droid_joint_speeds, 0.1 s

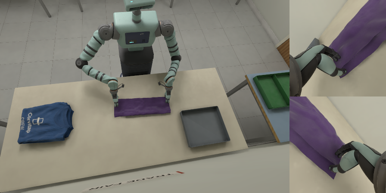R joints 37 55 -54 111 41 -79 95, 484 -226 14, 5 0 -100, 100 -8 5, 36, tips 12 15 104, 18 64 106, 3 64 106. L joints 21 27 -20 104 37 -85 54, 508 208 14, 5 0 -100, -100 4 -5, 36, tips 12 -15 105, 18 -63 106, 3 -64 106. Torso joints 266. Base. Camera 955 -130 1202, -39 12 -92, 15 99 6

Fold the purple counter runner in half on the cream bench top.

[0.04, -0.04, 0.00, -0.08, 0.02, 0.02, -0.03, 0.67, 0.001, 0.056, -0.010, 0.000, -0.025, -0.010, 0.000, -0.007, -0.010, 0.05, -0.01, 0.00, -0.07, 0.00, 0.02, -0.02, 0.68, 0.000, -0.047, -0.010, 0.000, 0.035, -0.010, 0.000, 0.005, -0.010, 0.000, 0.000, 0.000, 0.00]
